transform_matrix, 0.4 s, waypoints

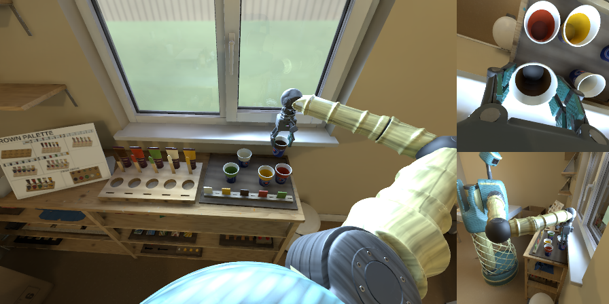R 514 -688 182, 0 0 -100, 64 77 0, 71. Base. Head -37 42. Camera 117 -65 743, 60 -44 -67, -60 -80 -1
matrix: -0.770 0.637 -0.002 0.514 0.637 0.770 -0.004 -0.688 -0.001 -0.004 -1.000 0.182; gripper: 0.071
base: 0.000 0.000 0.000
head: -0.639 0.732

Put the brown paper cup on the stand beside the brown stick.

matrix: -0.735 0.678 -0.001 0.540 0.678 0.735 -0.002 -0.638 -0.001 -0.002 -1.000 0.261
